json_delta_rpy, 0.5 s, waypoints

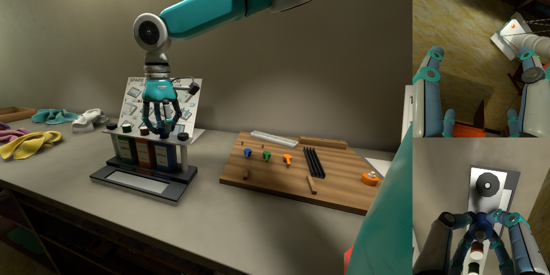R 510 -280 960, 0 0 -100, 22 98 0, 25, tips 0 -19 124, 19 0 123, 0 19 123, -20 0 123. L 346 300 1220, 0 0 -100, 0 -100 0, 126, tips 0 73 123, 73 0 123, 0 -73 123, -73 0 123. Base. Head -46 23. Camera 141 -66 1110, 64 -66 -39, -72 -70 0

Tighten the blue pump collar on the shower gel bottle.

{"right": {"position": {"x": 0.2, "y": -0.5, "z": 0.0}, "rotation": {"roll": 0.3, "pitch": 0.1, "yaw": -65.5}, "grip": 0.08, "thumb": {"thumb_x": 0.0, "thumb_y": 16.0, "thumb_z": -8.0}, "index": {"index_x": -19.0, "index_y": 0.0, "index_z": -10.0}, "middle": {"middle_x": 0.0, "middle_y": -21.0, "middle_z": -11.0}, "ring": {"ring_x": 21.0, "ring_y": 0.0, "ring_z": -10.0}}, "left": {"position": {"x": 0.0, "y": -0.2, "z": 0.4}}, "head": {"pan": 0.2, "tilt": 0.0}}
